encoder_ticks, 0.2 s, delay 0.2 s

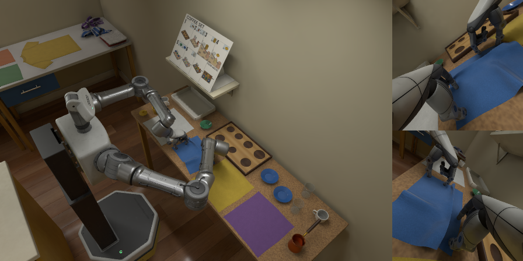R joints 56 75 -61 109 105 -48 -33, 605 -284 19, 1 3 -100, 34 94 3, 32, tips 13 17 134, 16 84 135, 7 47 80, -11 43 71. L joints 84 21 -77 104 -135 89 -83, 519 -113 17, 3 -3 -100, -100 7 -3, 32, tips 13 -18 134, 17 -84 135, 7 -47 80, -11 -44 72. Torso joints 652. Base. Camera -70 -1057 1360, 40 54 -74, 79 -61 -1
2687,2900,1350,3294,3241,1506,1677,32,13,17,134,16,84,135,7,47,80,-11,43,71,2998,2286,1171,3235,513,3063,1108,32,13,-18,134,17,-84,135,7,-47,80,-11,-44,72,652,0,0,2048

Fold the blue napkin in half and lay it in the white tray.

2683,2898,1350,3291,3241,1507,1674,33,13,17,134,16,85,135,7,47,81,-10,43,72,2996,2284,1169,3232,510,3061,1109,32,13,-18,134,17,-84,135,7,-47,81,-11,-44,72,651,0,0,2048
